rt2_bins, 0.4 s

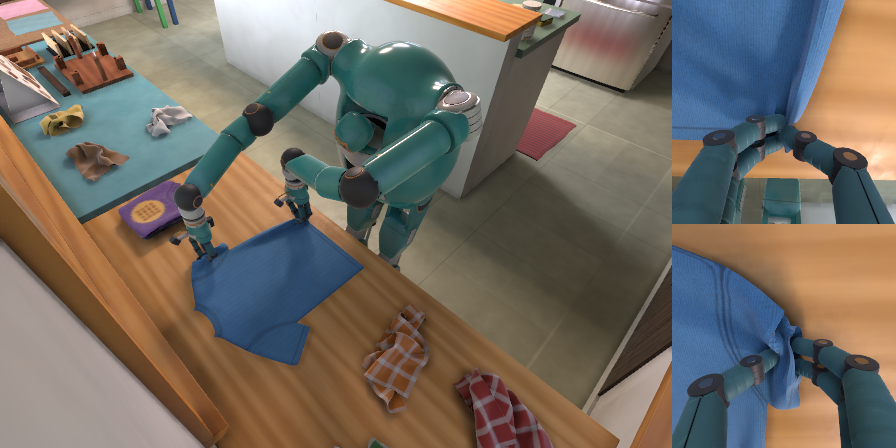R 625 -138 795, 5 1 -100, 5 -100 -1, 13, tips 0 -15 143, 12 16 144, -12 15 145. L 327 -66 810, 1 -1 -100, 3 -100 1, 0, tips 0 5 142, 12 -6 144, -12 -7 145. Base. Camera 820 680 1761, -44 -50 -74, -75 66 0

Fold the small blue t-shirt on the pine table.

0 128 129 128 128 128 128 207 128 124 129 128 132 129 128 131 129 128 128 128 128 128 128 255 128 128 128 128 128 128 128 128 128 128 128 128
